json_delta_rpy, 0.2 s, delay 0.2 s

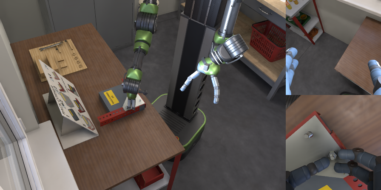R 518 -19 64, 0 1 -100, 79 61 1, 9, tips 0 -15 129, 12 16 131, -12 7 128. L 512 338 412, 62 16 -77, 12 -99 -11, 126, tips 0 75 145, 12 -74 147, -12 -74 147. Base. Camera 1267 600 1229, -54 -39 -74, -63 78 4

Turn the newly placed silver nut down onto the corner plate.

{"right": {"position": {"x": 0.2, "y": 2.4, "z": 0.0}, "rotation": {"roll": 0.0, "pitch": 0.0, "yaw": 20.4}, "grip": 0.12}}
